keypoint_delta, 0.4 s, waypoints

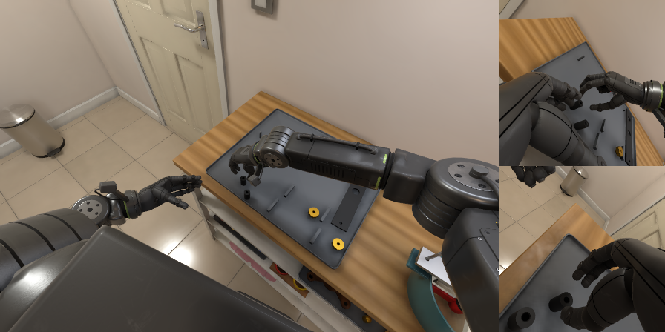R -19 529 356, 0 100 0, -78 0 63, 32, tips 13 17 104, 20 61 105, 5 62 105, -8 34 56, -18 32 50. L -139 462 260, 99 3 -12, -10 -36 -93, 81, tips 13 10 103, 18 -89 104, 3 -90 105, -11 -90 102, -24 -88 86. Base. Camera 588, 0 81 59, 100 0 0

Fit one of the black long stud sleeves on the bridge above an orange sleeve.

R502531501500500499501500500t500500500i499500500m500499501r500500500l500500500 L500500500 B500500500
